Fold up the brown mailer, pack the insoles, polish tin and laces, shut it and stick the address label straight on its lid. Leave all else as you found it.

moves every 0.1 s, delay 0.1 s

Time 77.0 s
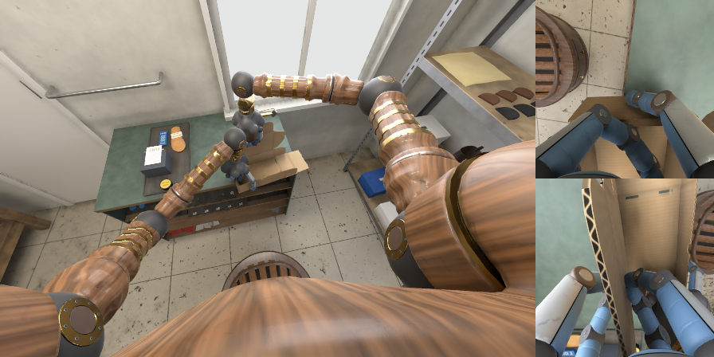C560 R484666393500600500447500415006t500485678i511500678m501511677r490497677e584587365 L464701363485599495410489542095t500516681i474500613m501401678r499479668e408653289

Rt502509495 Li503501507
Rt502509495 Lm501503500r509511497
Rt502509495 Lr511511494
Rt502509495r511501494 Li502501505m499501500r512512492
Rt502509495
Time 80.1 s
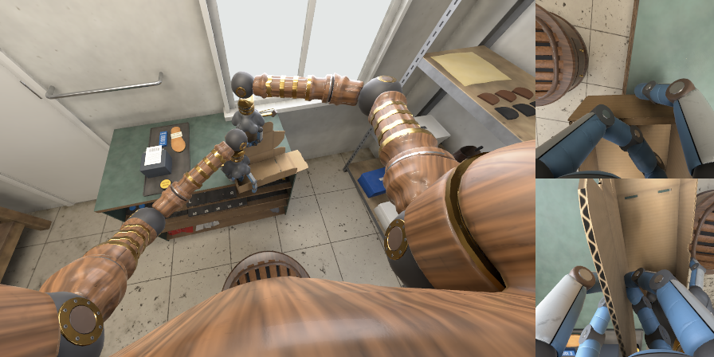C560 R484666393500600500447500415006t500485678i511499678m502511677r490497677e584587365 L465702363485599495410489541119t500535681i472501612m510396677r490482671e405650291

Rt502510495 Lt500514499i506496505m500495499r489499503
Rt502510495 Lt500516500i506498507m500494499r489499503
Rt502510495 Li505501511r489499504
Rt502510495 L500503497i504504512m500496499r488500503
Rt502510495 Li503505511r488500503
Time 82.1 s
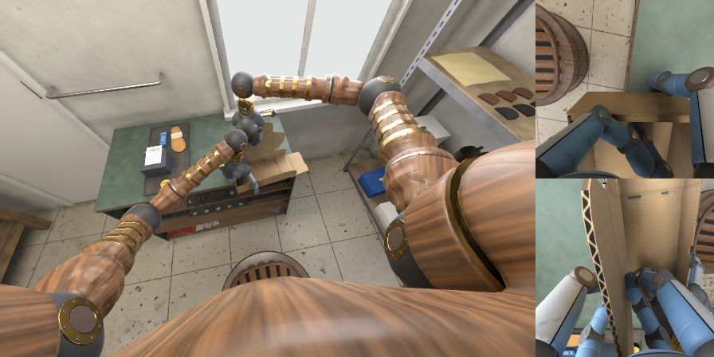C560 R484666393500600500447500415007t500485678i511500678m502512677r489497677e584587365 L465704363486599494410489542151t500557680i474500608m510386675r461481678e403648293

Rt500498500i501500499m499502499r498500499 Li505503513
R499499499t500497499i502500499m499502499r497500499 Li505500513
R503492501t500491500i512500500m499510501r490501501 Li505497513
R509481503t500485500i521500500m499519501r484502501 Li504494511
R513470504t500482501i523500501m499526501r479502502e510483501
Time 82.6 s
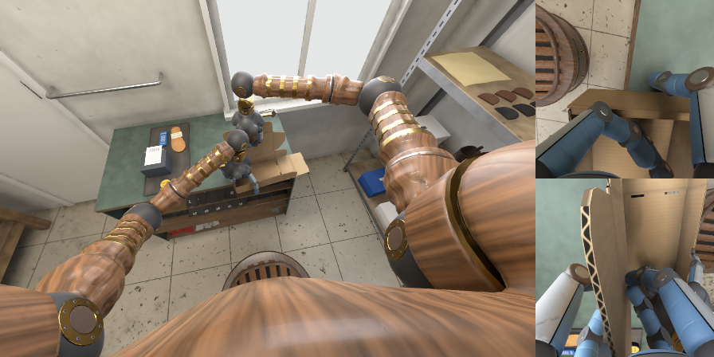C560 R485665393500600500447500415016t500480678i515500678m501516677r485497677e584586365 L465704363485599494410488542152t500557680i475502615m510386675r461481678e403648293

R515461505t500482501i520500501m498530499r479502501e512477501 Li502495503m500500501
R515454505t500482500i518500501m498531497r479501501e513476500 Li500499497r498499501
R514450503t500482501i517500501m499523499r480501501e511474500 Li499504492m499501502r497498502
R514455502t500482500i518500500m500519500r480500500 Li498505489m499503502r496498502
R515468502t500482500i519500500m501514501r480500500 Li498505489m499504502r495498502
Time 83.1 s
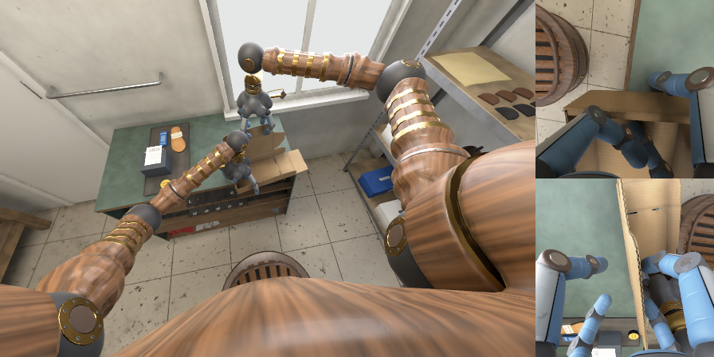C560 R493643396500600500447500415083t500452679i545500679m499555676r456500679e592574365 L465704362485599494410489542153t500557680i475496614m510384676r462481678e403648293

R522483500500498500500t500482500i519500500m501511502r481500500
R532494495499495500500t500482500i519500500m501511502r481500500 Li502502511m501499498r499501499
R541501489499494500500t500482500i519500500m500513501r481500500e537500485 Lm501498498
R546503485500494500500t500483500i519500500m500516501r481500500 Lr500503498
R545504484500495499500t500483500i519500500m500518500r481500500 L498501499500500499500i504500513r500501499
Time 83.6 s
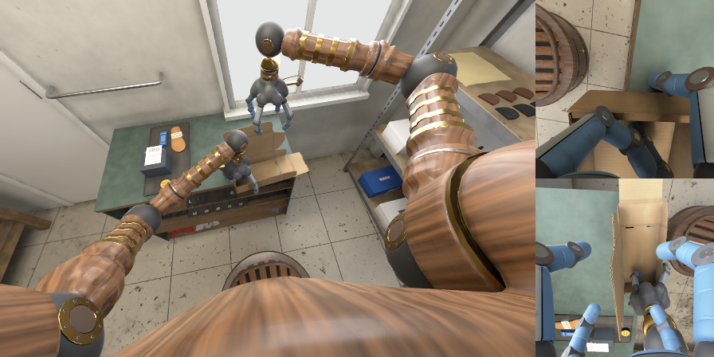C560 R508634394499600500452500412131t500424679i573500679m500575679r427500679e606570360 L465704362485599495410489542150t500557680i473500609m510387676r460480678e403648292

R538507487499496499500t500484500i519500500m500518500r481500500 L496497497498501498500i505499513r500500501e493494504
R531513490499496499500t500485500i519500499m500518499r481500499 L495488496496502497500m499500500r500499501e488486510
R528521491t500482499i518500499m500518499r482500499 L496478496495502497500i502498502r500500501e487480515
R526531491500498500500t500488500i513500500m500513500r487500500 L500470496498501497500t500498500i498500494m496500501r500507501e484476516
R524540492500498500500t500493500m500508500r493500500 L502463496503500496500t500497500i497500491m494500501r500512501e477473514
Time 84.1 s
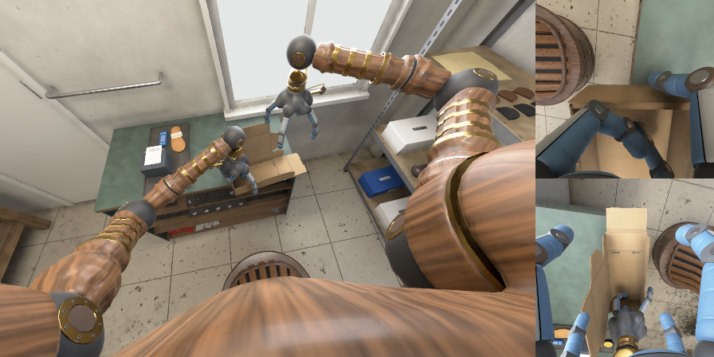C560 R528641388500600500459500409184t500398679i602500679m500602679r397500679e625574349 L464699361488599490410493544152t500557680i478499623m510386675r460481678e399643296

R520542493500498499500t500496500i502500500 L503460497505499494500t500496499i497501492m493500501r500512500e473470512
R514539494500498499500t500499500 L504461498505499494500m494500500r500511500e474467514
R508528496 L502470499504499496500m496500500r500507500e481472512
R503513498 L501486499t500499500r500505500e492486506
hold
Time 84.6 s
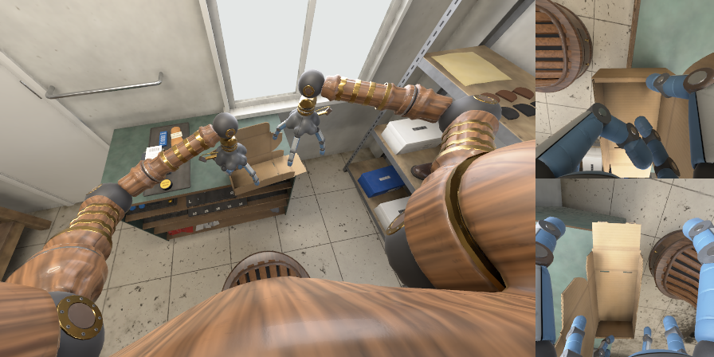C560 R538661385500600499462499407195t500390679i609500679m500610679r390500679e632585341 L466680360495600498410496543148t500553679i474500614m501385676r461497679e386628302

hold
hold
hold
L499499498
R498499498 L498499498
hold
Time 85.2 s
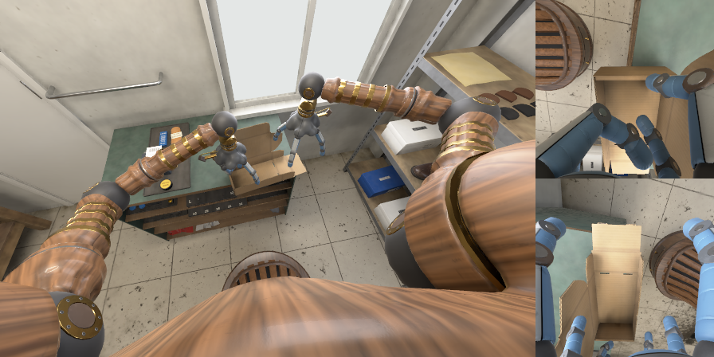C560 R538662385500600500462500408195t500390679i609500679m500610679r390500679e633585341 L466680360496600498409497542147t500552679i474500614m500385676r461499679e386627302

R498499499
hold
hold
R502509499500499500500 L504500501t500498500i510500523m500508503r501501500e501496505
R504519500500498500500 L509500502501500499500t500492500i562500565m500514503e502491510
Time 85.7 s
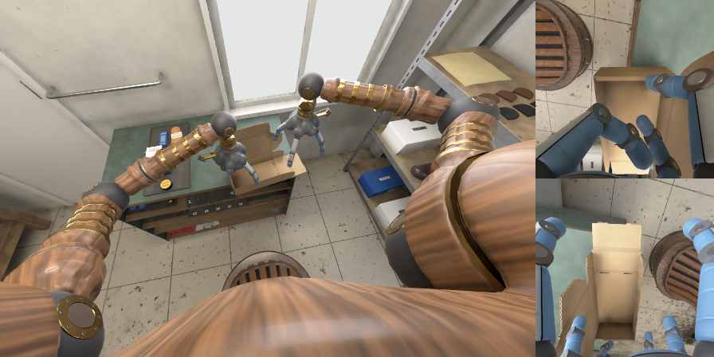C560 R538663385500600500462500407195t500390679i609500679m500610679r390500679e632585341 L466680360496600498409497542147t500552679i474500614m500386676r461499679e385627302

R507525503500497500500 L512500503t500488500i563500562m500517502e501486513
R509526505501496500500 L513501504500500498500t500488500i553500540m500513500e501483514
R510524505501496500500 L512502504500499498500t500495500m500511500e502485513
R511519506501496500500 L511502503501499498500t500497500m500512500e503490509
R514514509500496500500 L511504502501500498500m500512500e505497506
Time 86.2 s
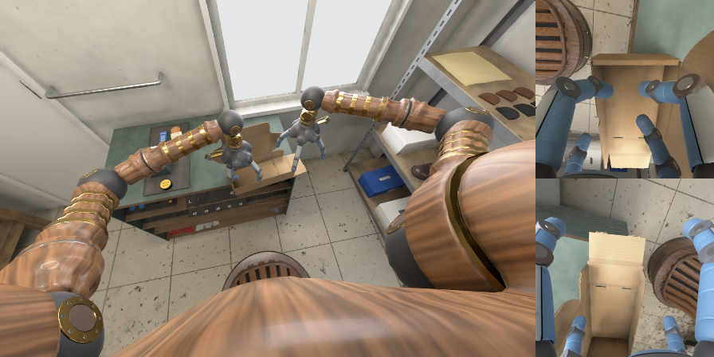C560 R543676388500600500468500405195t500390679i609500679m500610679r390500679e633591338 L473680363498600499409499542113t500539679i536500678m500406679r462500679e386620309

R517509513500496500500 L509505503501500498500m500512500
R521506518501496500500 L507507503t500499500m500512500
R523504522501495500500 L506510503501500498500m500512500
R524504524500495500500 L505522505m500512500
R522503524500496500500e499496502 L502533507m500512500
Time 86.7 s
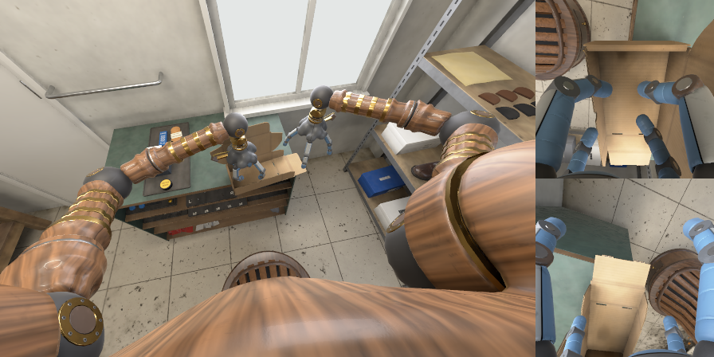C560 R554681398500600499477499403195t500390679i609500679m500610679r390500679e636591336 L478685365501600500409501542093t500538679i537500679m500425679r462500679e389620310

R517504521501496500500e497496504 L500536506500500500500m500512500
R511506516501496500500 L498534504m500512500
R504511510501497500500 L498530501m500512500
R499515506 L499523500m500512500
R496521504 L499515499m500512500
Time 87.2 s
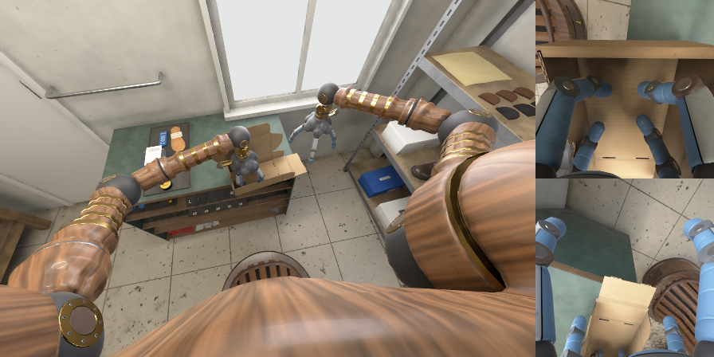C560 R561686408499600499484499401195t500390679i609500679m500610679r390500679e635591337 L478704368501600499409501542076t500538679i537500679m500442679r462500679e393627308

R495525503 L499508499m500512500
R494526501 L499505499m500512500
R494524499 Lm500504500
R496514499 Lt500491497i487500495m500512496r513500495
L499505499t500483493i475500489m500523491r525500489
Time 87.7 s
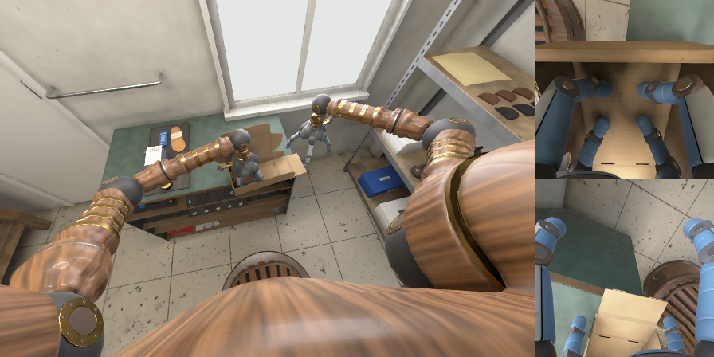C560 R558699409499600499484499401195t500390679i609500679m500610679r390500679e630599338 L478706369501600500409501542063t500537678i537500678m500455679r462500678e393628308

Lt500481491i473500486m500526488r528500486
Lt500509503i511500504m500499503r490500504
Lt500517507m500489507
hold
Lt500514506i511500504m500491504r489500504
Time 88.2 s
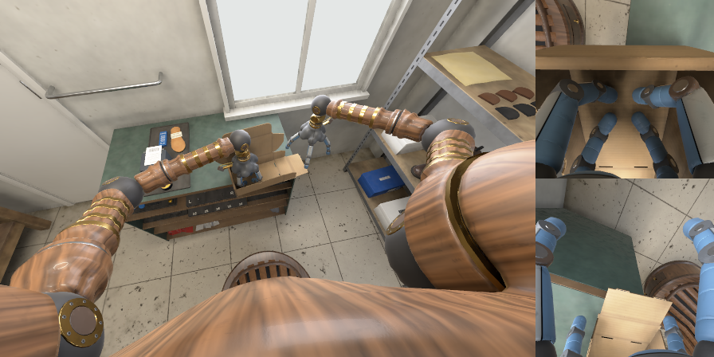C560 R558699409499600500484500401195t500390679i609500679m500610679r390500679e630600338 L478707368501600500409501542044t500531676i531500676m500468676r469500676e393629307

Lt500512505i508500503m500494503r493500503
Li507500503m500494503r494500503
Lt500512505i507500503r494499503
Li507500502m500495502r494499502
Lt500511504i506500502m500495502
R497501497 L498506499t500511503i506500502
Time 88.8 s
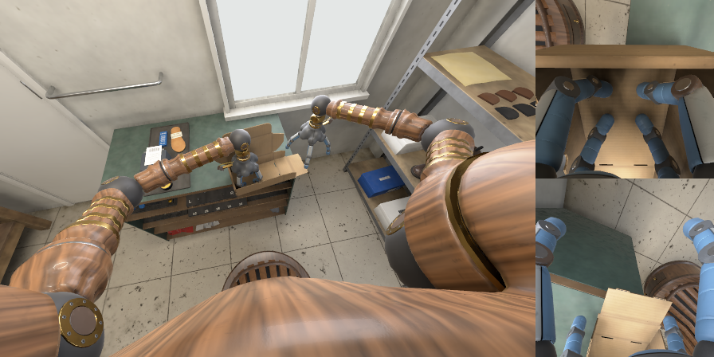C560 R558699409499600500484500401195t500390679i609500679m500610679r390500679e630600338 L478706369501600500409501542054t500536679i537500679m500463679r463500679e393628308

R494505493 L498507499t500511503
R487505489e495502503 L498508499t500511503
R479502486
R482499480 Lm499495501
R496498472 Li504500502
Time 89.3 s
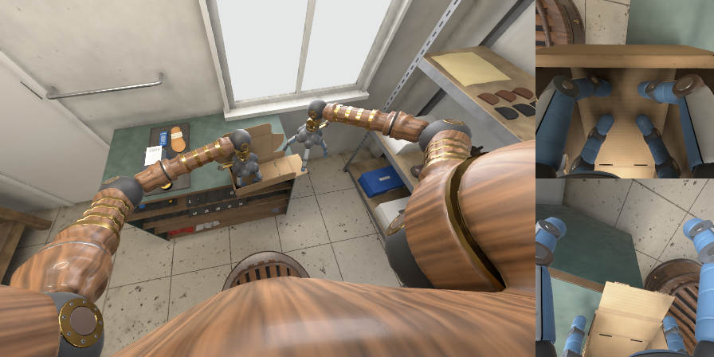C560 R552701404499600500484500401195t500390679i609500679m500610679r390500679e628601339 L478706369501600500409501542056t500538679i538500679m500463679r462500679e394628308

R504497468
R501497466r500501500 Li504500502
R492498468499500500500 Lr496500502
R482498472r500502500
R475498477e492503507 Lm500497501
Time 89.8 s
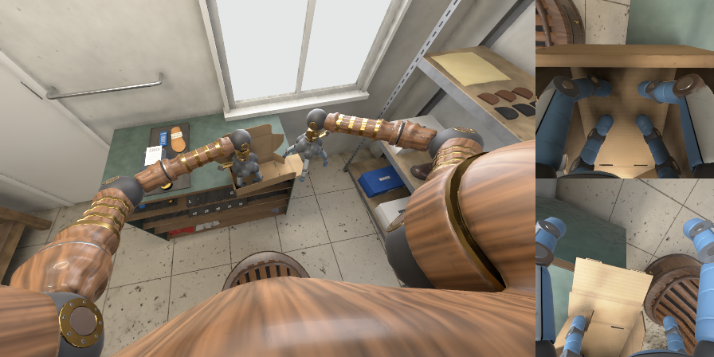C560 R551700389499600501483500401195t500390679i609500679m500610679r390499679e634603333 L478706369500600500409500542057t500538679i538500679m500461679r462500679e393628308

R470499482e486503512
R467499490r499502500
R466500500r499502500 Lt500509504m500498501
R471499506 Li503500502
R481497507500500500500
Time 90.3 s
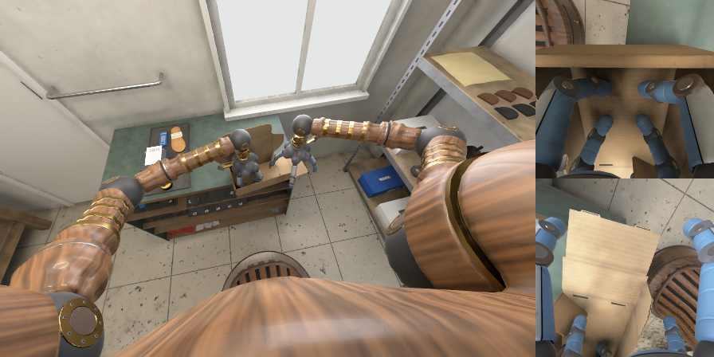C560 R535700382500600500483500401195t500390679i609500679m500610679r391501679e627605339 L478706369500600500409500542058t500539679i538500679m500461679r462500679e394628308

R495487502r498500499 Lt500509503m500499501
R511472495
R522465491r498499499 Lt500508503m500500501
R527468491
R531478488r500499500
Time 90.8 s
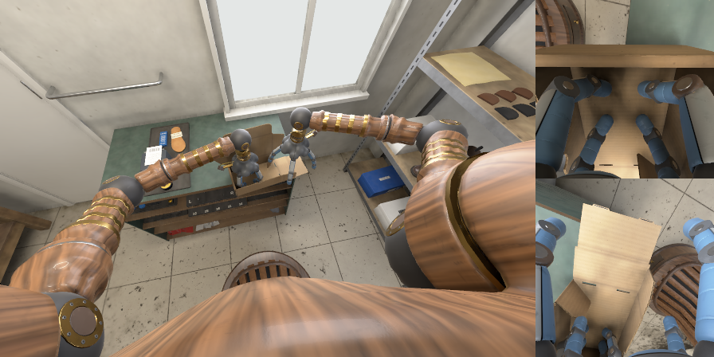C560 R536690382500600500483500401195t500390679i609500679m500610679r390501679e629601339 L478706369500600500409500542058t500538679i538500679m500461679r462500679e394628308

R539491483 Lt500507502r497500501
R545500476e534491466
R546503471 Lt500506502m500501500
R539507467
R530514464 Li503499501
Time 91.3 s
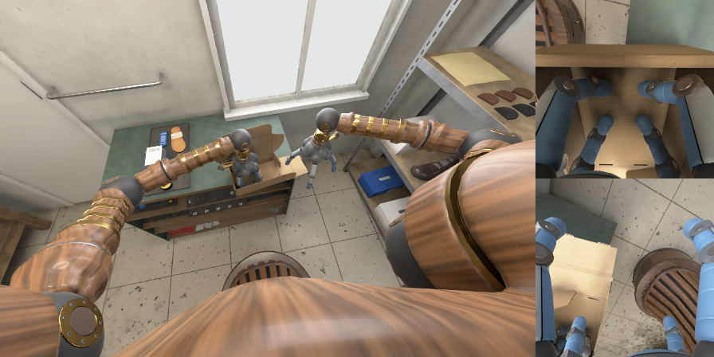C560 R558686372499600500483500401195t500390679i609500679m500610679r390501679e647595322 L478706369501600500409501542058t500539679i538500679m500461679r462500679e394628308

R518525472 Lt500505502
R504537489
R495534507 Lm500501499r498500500
R490517522 Lt500504502
R485504528 Li502499501
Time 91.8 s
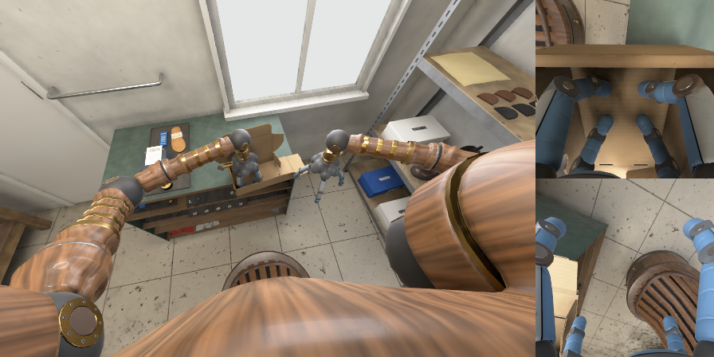C560 R565700363499600500483500401195t500390679i609500679m500610679r390501679e652601312 L478706370501600500409500542057t500538679i538500679m500461679r462500679e393628309

R480499527 Li502500501
R475499522r500498500 Lt500505502
R470500514 Li502501501
R467500505 Lr499502501
R466499496r498499499
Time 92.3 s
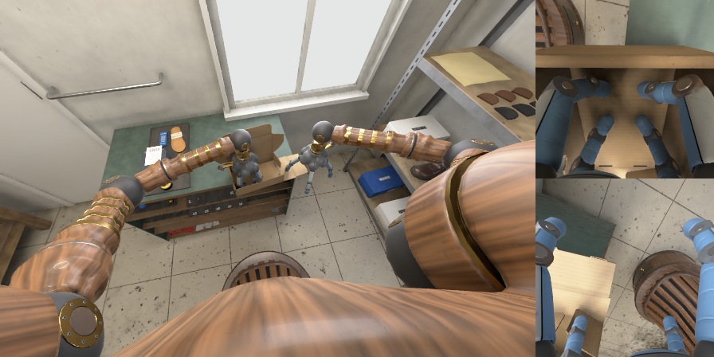C560 R554702375499600499483499401195t500390679i609500679m500610679r392500679e641604325 L478706369500600500409500542055t500537679i538499679m500463678r461499678e394628308

R468498487 Lm500500501
R472499480r497500499
R479499477
R487497477 Li501501501m500499500r499502501
R495490488r498501499
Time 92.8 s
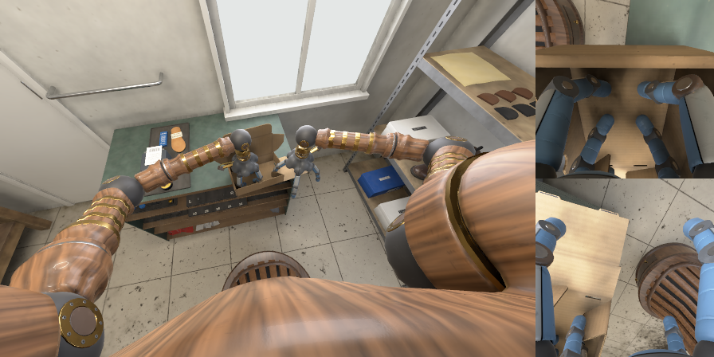C560 R539701368500600500483500402195t500390679i609500679m500610679r390499679e634609330 L478706369500600500409500542055t500538679i538499679m500463679r462499679e394628308

R503479508
R509471519r499502500 Li501502501
R512468519r500502500
R509475512r501501500 Lr500503501
R504488505r502500501
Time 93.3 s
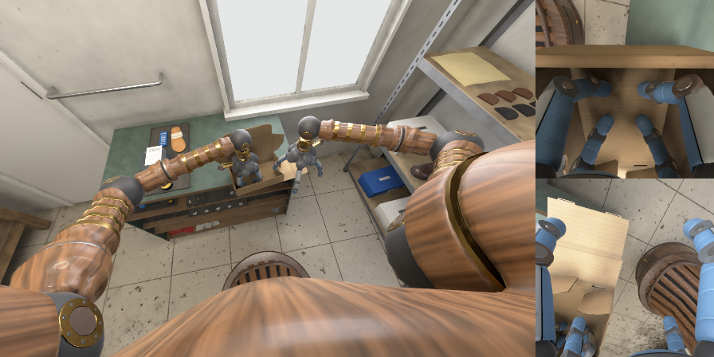C560 R541690371499600500483500401195t500390679i609500679m500610679r388500678e636602331 L478706369500600500409500542056t500538679i538500679m500462679r462500679e394628308

R500498500 Lt500504501
hold
hold
Lt500503502i500501502
hold
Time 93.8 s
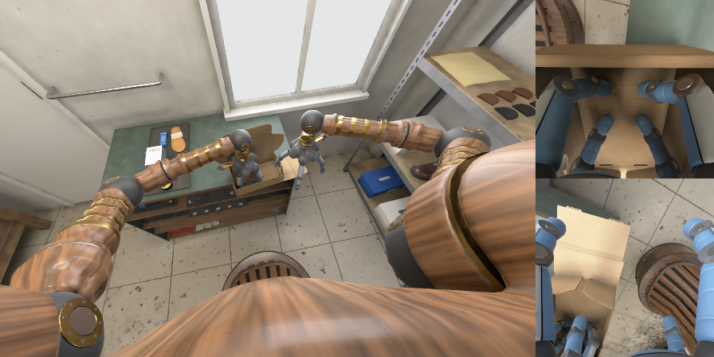C560 R542687372499600500483500401195t500390679i609500679m500610679r390500679e637601332 L478706369501600500409500542057t500539679i538500679m500462679r462500679e394628308

R499501500 Lt500502502
hold
Lt500502501r500502501
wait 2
Rt500502500i492500502m500499499r504500501 Li500502501
Ri483500505r517500505 Lr500501500
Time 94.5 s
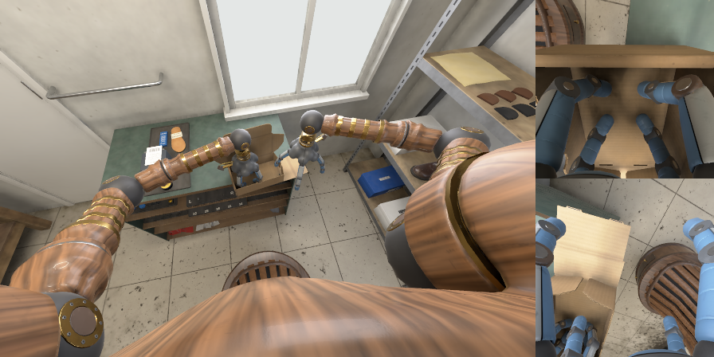C560 R542687373499600500483500401195t500390679i609500679m500610679r390500679e637601332 L478706369500600500409500542056t500538679i538500679m500462679r462501679e394628308

Ri483500505m500499499r518500505 Li500502500
Rt500503500i482500504m500497500r518500504
Rt500503500i482500503m500495500r518500503
Rt500504500i482500502m500495500r518500502 Lr500501500
Rt500505500i482500501m500495500r516500502
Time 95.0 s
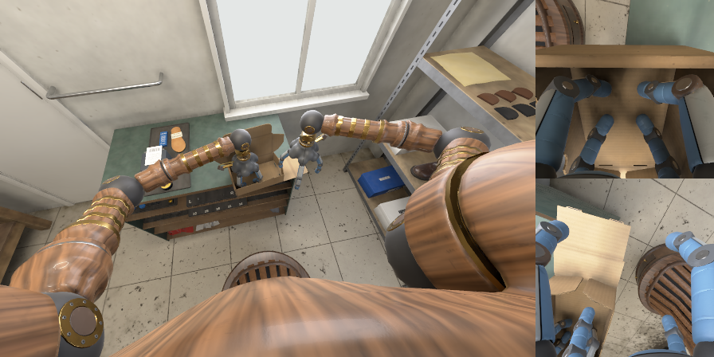C560 R542687372499600500483500401190t500395679i584500685m500605678r415500685e637601332 L478706369500600500409500542056t500538679i538500679m500462679r462500679e394628308

Rt500507501i482500501m500494501r514500502
Rt500508501i482500500m500495501r512500502 Lr500500501
Rt500508501i482500499r513500501
Rt500509500i483500498m500498500r514500500 Lt500502500i500503500
Rt500509499i483500497r514500500
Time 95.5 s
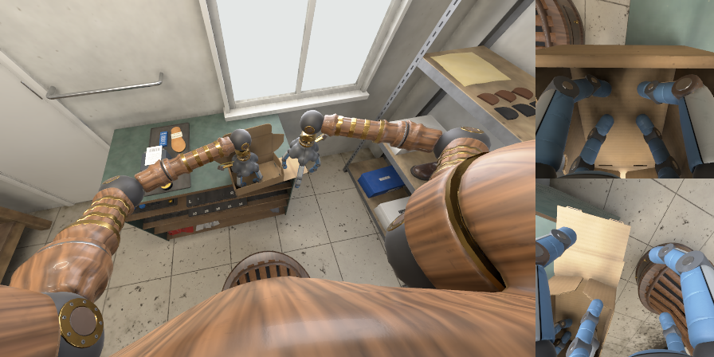C560 R542687372499600500483500401173t500405680i557500685m500598679r436500688e637601332 L478706369500600500409500541056t500538679i538499679m500462679r462500679e394628308

R502500500501500500500t500510499i483500497r513500500
R513500504504503503500t500507499i483500496r512500500 L498510498t500502501i499503501
R526500508507505506500i484500495r513500499 L498513498
R535500511510507509500t500502500i484500494r513500498
R537500514512508510500t500501500i484500494r513500498
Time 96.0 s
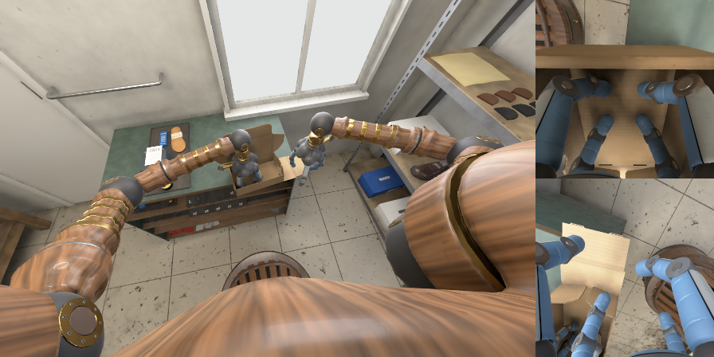C560 R550688376494600507478506403160t500417679i532500680m500597679r455500687e643601325 L478706369501600500409500541056t500538678i538500678m500462679r462500679e394629308

R534501514513509511500i485500493r513500498
R529501513513509511500i485500492r512500498
R523501511513509510500i486500491r512500497 Lr499499501
R518502510513508510500i486500491r513500497 Li498503502
R513506509513507511500i487500490r512500496
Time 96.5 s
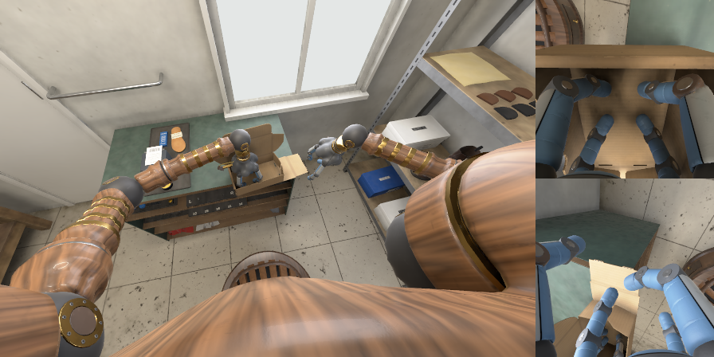C560 R565688384477592533459522411160t500418679i510500668m500597679r473500684e657608294 L478706370500600500409500541056t500538678i538500678m500462679r462500679e393629308

R508512507513506512500i487500490r512500496 Lt500502502
R504526507513503513500i488500489r509500497e496523460
R501538508513501512500i488500489e499510478 Lr500499501
R500540508510501509500i489500488e499504495 Li499504501
R497533509507500506500i490500488
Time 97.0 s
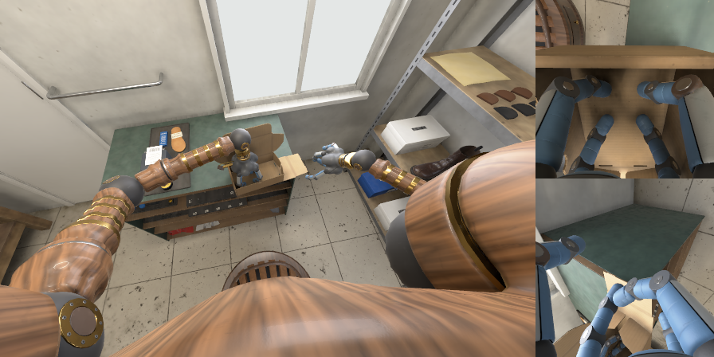C560 R568700390462575554448531421160t500418679i491500653m500597679r487500679e657619274 L478706370500600500409500542055t500537679i538499679m500462679r462500679e394628309

R493519515i490500488 Li499505501
R491506519501500501500i491500487
R494497516500500501500i492500487
R496490510499499501500i492500487
R498481505499498502500i494500487
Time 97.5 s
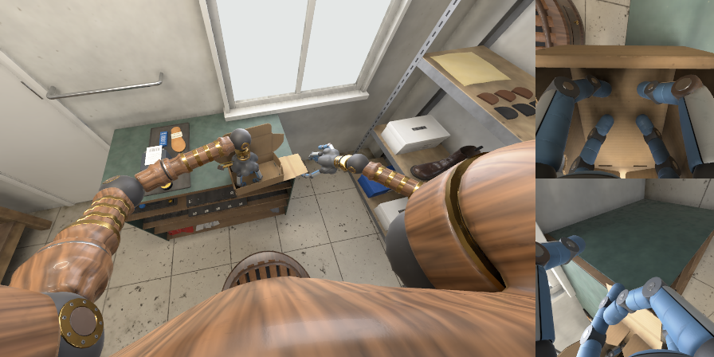C560 R566706398457570557446531422160t500418679i478500635m500598679r487500680e654621279 L478706370500600500409500541055t500537679i538499679m500462679r462500679e394628309

R498472502499497503500i496500489
R494468501497496504500i498500491m499498500e513462520 Li499506501
R487466501496494504500i499500493m498497500
R481468501495493504500i500500494m497496501e507457533
R475470500494492503500i500500494m496496500e502460536 Lt500503501
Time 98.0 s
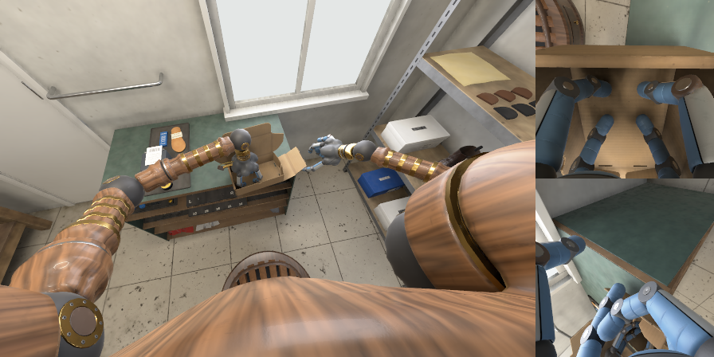C560 R562691399449570550451524416160t500418679i473500620m501597679r488500679e660604289 L478706370500600500409500541056t500537679i538499679m500462679r462500679e394628309

R469475498492491503500i501500495m495497501e496459543
R465480497490491502500i501500496m495499501e490462547
R464485495490492500500m497502501
R467489492491493499500m499505500
R480494493494496499500m502508498 Li499506500
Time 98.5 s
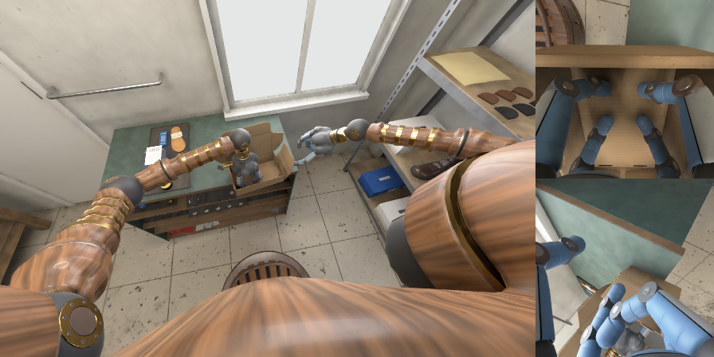C560 R545680396441575530465509407157t500418679i474500613m497594680r488500679e657585310 L478706370500600500409500541056t500538679i538500679m500462679r462500679e394628309

R493498497498499500500m505510497
Rm506510496 Lr500499501
Rm506506496 L499513498i500505501
Rm502501498
Rm498495500 Li501503501
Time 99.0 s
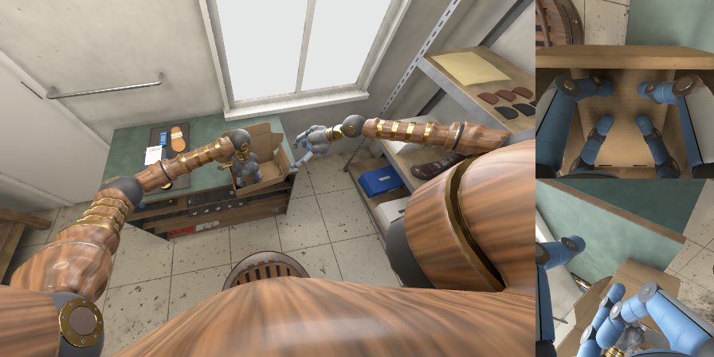C560 R541679395441576526467506406165t500418679i474500613m505603676r488500679e655583315 L478706370500600501409500541056t500537678i536503678m500462678r462500679e393628309

R496500499m492490503 Li502501502
R487500494502499500500m488488504 Lm500501501
R479501488505499501500m488492504 Li503499502
R480507483509500502500m491494503
R484512479513500503500m498500502 Li504498502
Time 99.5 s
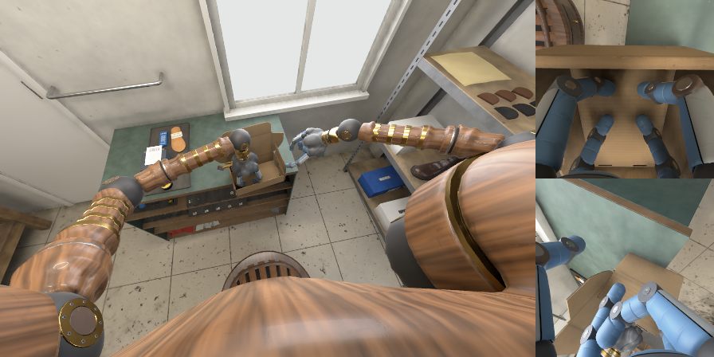C560 R536679392440574529468511406154t500418679i474500613m493591680r488500679e655586315 L478706370500600500409500541056t500537678i535504678m500462679r462500679e393629308

R486515476516500504500m507507500 Li505497502
R486516474517501504500m512517497 Lt500504502i505496502
R482512474515503501500m512517497
R478504479511507496500m512516497e478567449 Li506495502r500500502
R477500485505510490500m512517497e470559470 Li505496502
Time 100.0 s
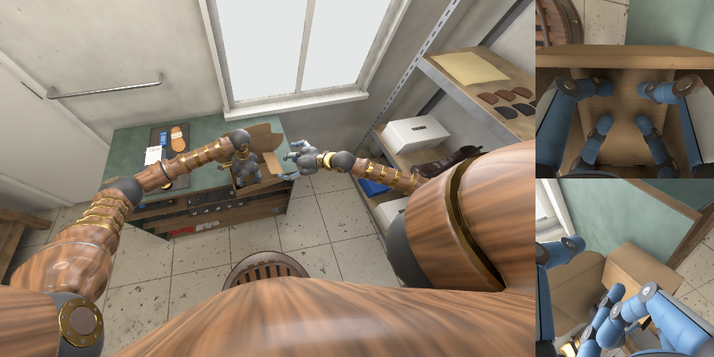C560 R528684380437561549464533413147t500418679i474500613m493585682r488500679e655616289 L478706370500600501409500541055t500537678i537502679m500462679r463500679e393629309

R479499488500511487500m512517497e464552489 Li505496502r499500502
R480501491496511485500m512517497r499500500e463543510
R479504493492509484500m512517497r498500500e461533529
R480507495489506485500m512517497r497501500e461523540
R482510496487505486500m512517497r496501501 Lt500505503r497501502
